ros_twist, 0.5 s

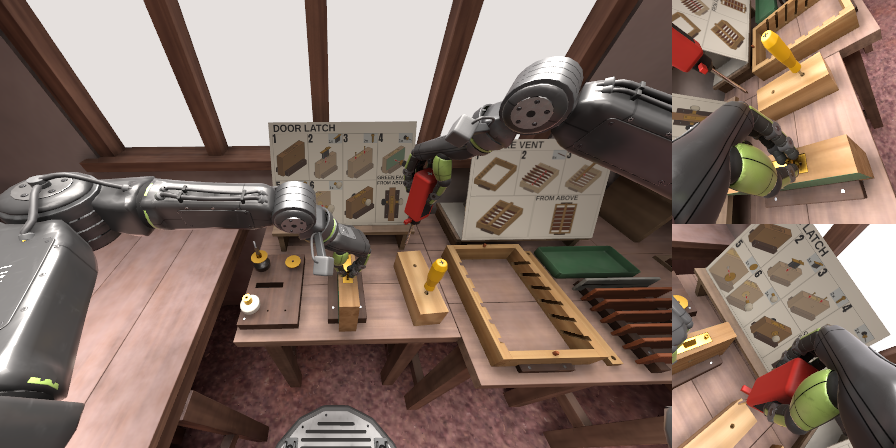R 485 -175 323, 0 0 -100, 86 51 0, 36, tips 15 20 125, 21 71 126, 4 71 125, -13 71 122, -28 67 109. L 398 -28 169, 1 6 -100, -31 95 6, 3, tips 15 -36 124, 23 -53 125, 7 -55 125, -10 -40 65, -21 -39 58. Base. Head 0 43. Camera 106 -1 593, 72 0 -69, 0 -100 0

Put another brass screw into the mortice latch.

right_twist: {linear: {x: 0.000, y: 0.000, z: 0.000}, angular: {x: 0.00, y: 0.00, z: 0.00}}
right_gripper: {position: 0.022}
right_thumb: {thumb_x: 0.000, thumb_y: 0.000, thumb_z: 0.000}
right_index: {index_x: 0.000, index_y: 0.000, index_z: 0.000}
right_middle: {middle_x: 0.000, middle_y: 0.000, middle_z: 0.000}
right_ring: {ring_x: 0.000, ring_y: 0.000, ring_z: 0.000}
right_little: {little_x: 0.000, little_y: 0.000, little_z: 0.000}
left_twist: {linear: {x: 0.001, y: -0.001, z: -0.008}, angular: {x: 0.00, y: 0.00, z: 0.00}}
left_gripper: {position: 0.002}
left_thumb: {thumb_x: 0.000, thumb_y: 0.000, thumb_z: 0.000}
left_index: {index_x: 0.000, index_y: 0.000, index_z: 0.000}
left_middle: {middle_x: 0.000, middle_y: 0.000, middle_z: 0.000}
left_ring: {ring_x: 0.000, ring_y: 0.000, ring_z: 0.000}
left_little: {little_x: 0.000, little_y: 0.000, little_z: 0.000}
cmd_vel: {linear: {x: 0.000, y: 0.000}, angular: {z: 0.000}}
head: {pan: 0.00, tilt: 0.00}
